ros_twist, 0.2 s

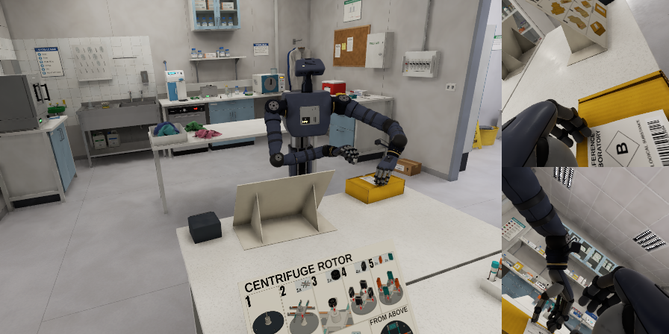R 438 165 158, 84 29 -46, 42 19 88, 31, tips 15 24 124, 21 70 125, 4 70 125, -13 70 122, -28 72 109. L 617 227 95, -5 -6 -100, -61 79 -2, 39, tips 13 -20 124, 21 -74 125, 5 -74 125, -13 -74 122, -27 -76 109. Base. Camera 2010 -553 726, -94 8 -34, 10 99 -5

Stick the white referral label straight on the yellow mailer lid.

right_twist: {linear: {x: 0.000, y: 0.000, z: 0.000}, angular: {x: 0.00, y: 0.00, z: 0.00}}
right_gripper: {position: 0.031}
right_thumb: {thumb_x: 0.000, thumb_y: 0.000, thumb_z: 0.000}
right_index: {index_x: 0.000, index_y: 0.000, index_z: 0.000}
right_middle: {middle_x: 0.000, middle_y: 0.000, middle_z: 0.000}
right_ring: {ring_x: 0.000, ring_y: 0.000, ring_z: 0.000}
right_little: {little_x: 0.000, little_y: 0.000, little_z: 0.000}
left_twist: {linear: {x: 0.000, y: 0.000, z: 0.000}, angular: {x: 0.00, y: 0.00, z: 0.00}}
left_gripper: {position: 0.046}
left_thumb: {thumb_x: 0.006, thumb_y: -0.001, thumb_z: 0.003}
left_index: {index_x: 0.000, index_y: 0.000, index_z: 0.000}
left_middle: {middle_x: 0.000, middle_y: 0.000, middle_z: 0.000}
left_ring: {ring_x: 0.000, ring_y: 0.000, ring_z: 0.000}
left_little: {little_x: 0.000, little_y: 0.000, little_z: 0.000}
cmd_vel: {linear: {x: 0.000, y: 0.000}, angular: {z: 0.00}}
